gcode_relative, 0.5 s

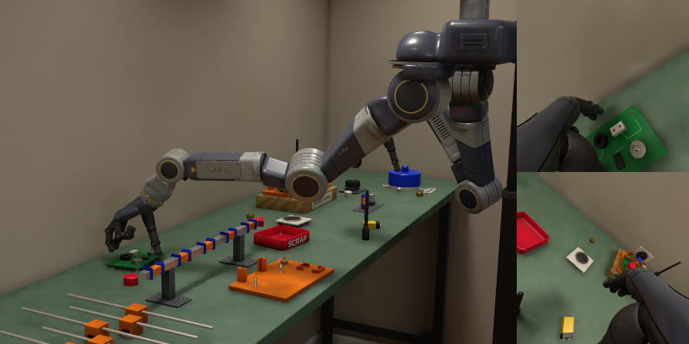R 328 -275 179, 0 0 -100, 100 0 0, 96, tips 15 -12 123, 21 106 124, 4 106 125, -13 107 122, -28 104 102. L 720 284 35, 0 0 -100, -99 -13 0, 96, tips 15 12 123, 24 -105 124, 6 -106 125, -10 -40 66, -22 -39 60. Base. Camera -304 1586 533, 46 -87 -19, -88 -47 1

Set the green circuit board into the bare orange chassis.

T1 G91 G1 X-0.4 Y-0.2 Z0.0
T2 G91 G1 X-0.2 Y-1.2 Z-20.3
